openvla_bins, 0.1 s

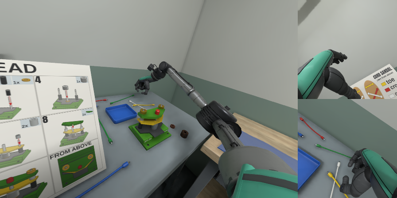R -57 -36 633, -33 91 26, -73 -42 54, 15, tips 17 26 107, 17 68 108, 6 43 75, -10 40 66, -21 39 60. L -364 -187 -67, -60 25 76, 26 96 -11, 96, tips 15 12 123, 21 -106 124, 4 -106 125, -13 -107 122, -28 -104 102. Base. Head -40 12. Camera 330, 19 -89 -42

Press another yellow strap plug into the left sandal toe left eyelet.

126 138 133 126 128 129 39 128 128 128 128 128 128 128 128 128 128 128 128 128 128 128 128 128 128 128 128 128 255 128 128 128 128 128 128 128 128 128 128 128 128 128 128 128 128 128 128 128 128
